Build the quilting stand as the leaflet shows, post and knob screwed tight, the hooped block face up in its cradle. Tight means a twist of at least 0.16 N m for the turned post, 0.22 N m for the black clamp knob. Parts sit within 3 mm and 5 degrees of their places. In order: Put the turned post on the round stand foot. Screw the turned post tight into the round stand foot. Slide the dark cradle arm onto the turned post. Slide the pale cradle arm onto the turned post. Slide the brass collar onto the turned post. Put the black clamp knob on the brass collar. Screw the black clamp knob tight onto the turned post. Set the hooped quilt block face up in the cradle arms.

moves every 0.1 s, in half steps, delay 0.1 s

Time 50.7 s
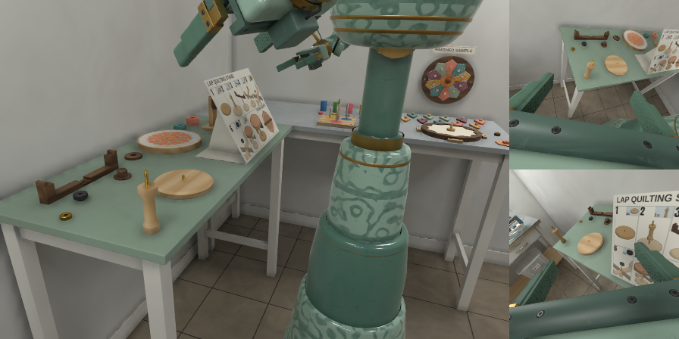C523 R528534548419534452456519588110e625466572 L493509360444553563570491571110e589463354

hold
R500490500
R500474500
R500458500
R500442500
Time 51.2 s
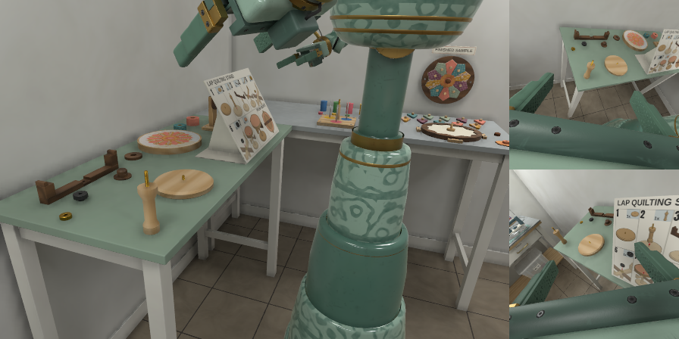C523 R528530548419534452456519588110e626464573 L493509360444553563570491571110e589464354

R500444500
R499456498
R497472499
hold
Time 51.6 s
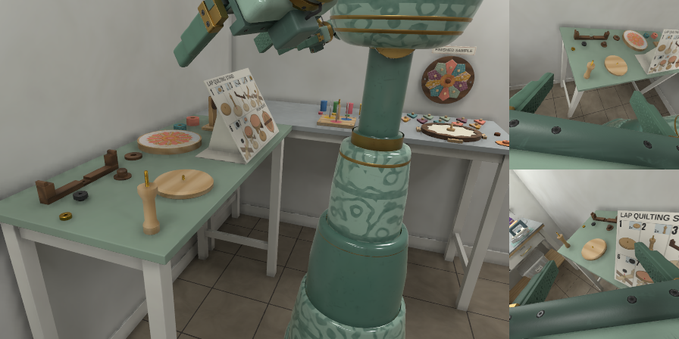C523 R528519547419535452456519588110e629457578 L493509360444553563570491571110e589464354

hold
hold
R500502500 L500502500
R501508502e503510497 L500508500e501498491
R501518502e504522494 L500518500e502500484
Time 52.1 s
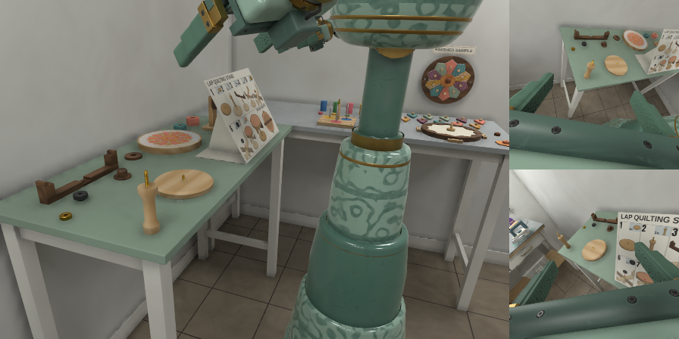C523 R527519548419534452456519588110e629456578 L493509360444553563570491571110e589464354

R500528500e504532494 L502526499e502510484
R502534499e504540494 L502534499e502520488
R500542500e503546492 L500542500e500528489
R500550500e502552490 L500548500e496532491
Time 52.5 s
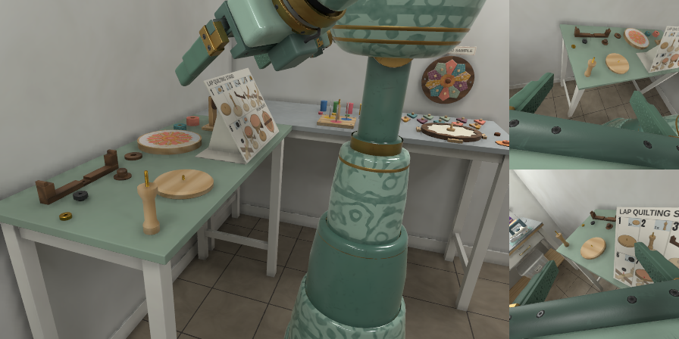C523 R528525548419534452456519588110e630463577 L493515360444553563570491570110e589466351

R500550500e501552491 L500550500e497534493
R500544500e501548493 L500546500e498534494
R500540500e502544495 L499540498e500534496
R500540500e501544497 L500540500e500534496
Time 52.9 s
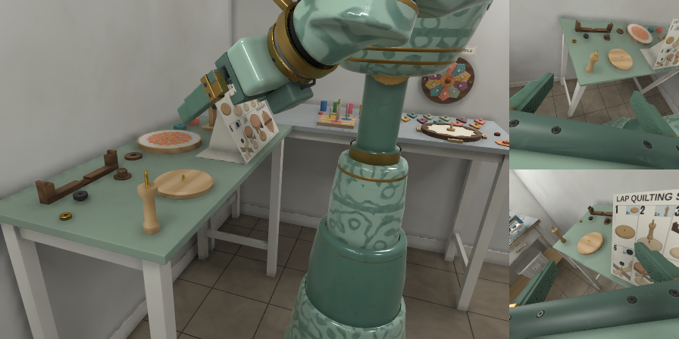C523 R528536548419534452456519588110e631474575 L493526360444553563570491570110e589473349

R500542500e501544497 L500540500e500536496
R500542500e501544497 L500542500e500536496
R500542500e501544497 L500544500e500536496
R500540500e501542497 L500540500e501536497
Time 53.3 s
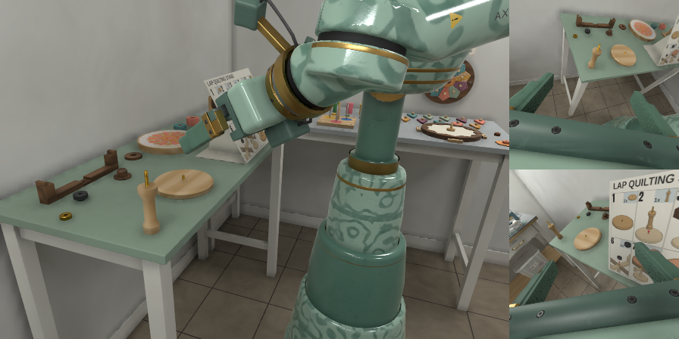C523 R528545548419534452456519588110e631484574 L493535360444553563571491570110e588481348

R500540500e500542496 L500540500e499536498
R500540500e500542496 L500538500e499534498
R500538500e501540497 L500536500e501534497
R500540500e501542497 L500540500e501536497
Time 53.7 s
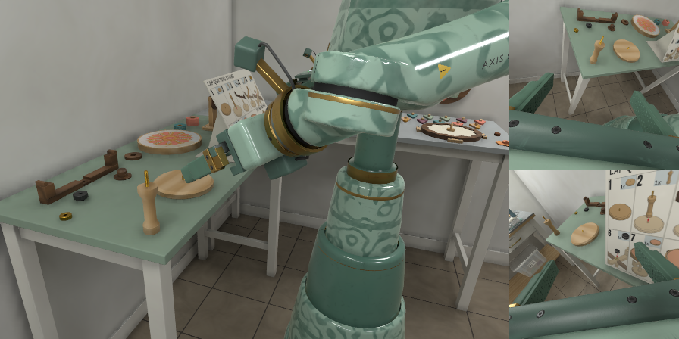C523 R527554548419534452456519588110e631493573 L493544360444553563571491570110e588489347

R500538500e502540499 L500540500e501536497
R500538500e501540497 L500538500e501536497
R500540500e500542496 L500540500e499536498
R500540500e500542496 L500540500e499534498
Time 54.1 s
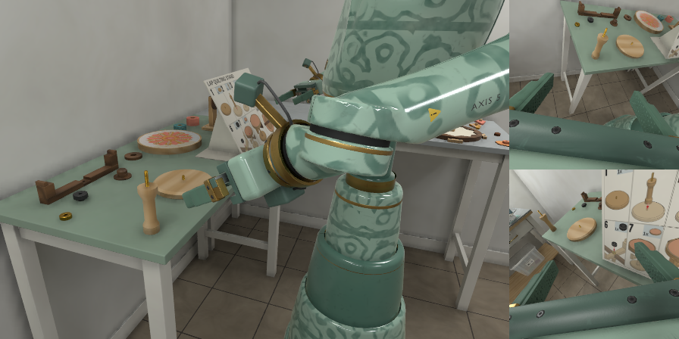C523 R528564548419534452456519588110e631505573 L493554360444553563571491570110e588499347

R500538500e501540497 L502538499e499534498
R500540500e500540496 L500540500e499534498
R500538500e501540497 L500538500e499534498
R500540500e502542495 L500538500e499536498
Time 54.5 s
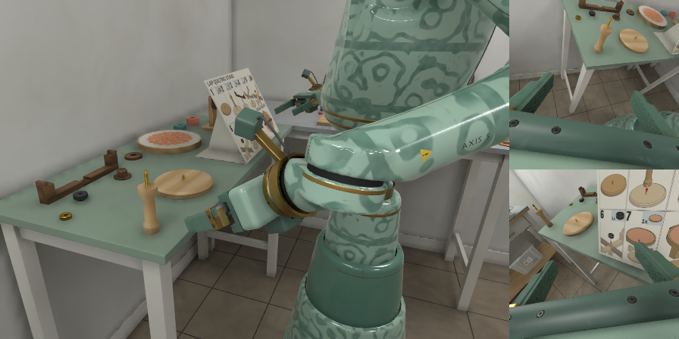C523 R527572548419534452456519588110e631512572 L493562360444553563571491570110e588505346

R500540500e502542495 L500540500e499536498
R501538502e502542495 L500540500e499534498
R500534500e503538497 L500534500e501532497
R502526499e504532500 L500524500e503526497
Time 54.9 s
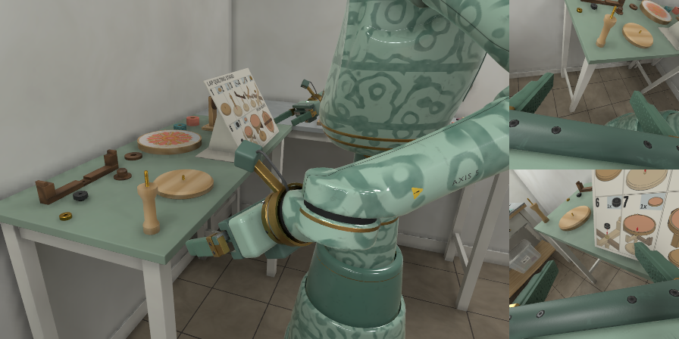C523 R527581548419534452456519588110e632521571 L493571360444553563571491570110e587513346

R500516500e504522498 L500516500e501514497
Re501510497
R500502500
hold
